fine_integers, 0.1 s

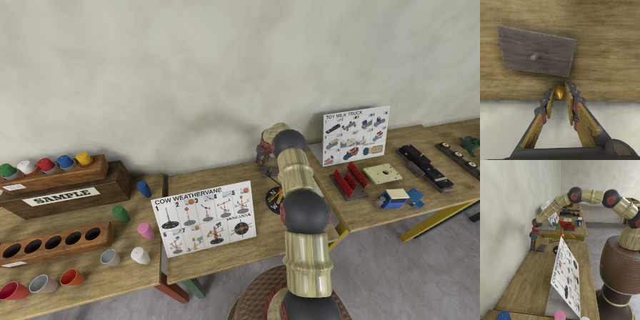R 811 -251 788, 23 -1 -97, 3 100 0, 24. Base. Camera 57 161 1741, 63 -22 -74, -33 -94 0
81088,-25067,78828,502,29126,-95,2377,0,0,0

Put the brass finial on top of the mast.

81126,-25024,80029,502,29127,-95,1307,9,12,0
